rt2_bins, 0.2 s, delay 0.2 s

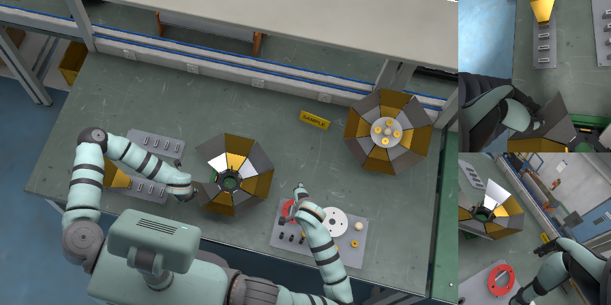R 393 -295 202, 0 0 -100, 97 25 0, 81, tips 13 -10 103, 17 85 106, 3 88 105. L 370 57 109, 50 -45 -74, 54 -50 68, 0, tips 13 -31 104, 20 -43 106, 6 -43 104. Base. Camera -142 -235 1718, 39 12 -91, 27 -96 -1

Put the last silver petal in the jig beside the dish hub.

0 128 128 128 128 128 128 0 128 128 128 128 128 128 128 128 128 128 128 128 128 128 128 245 128 130 128 128 126 128 128 126 128 128 128 128
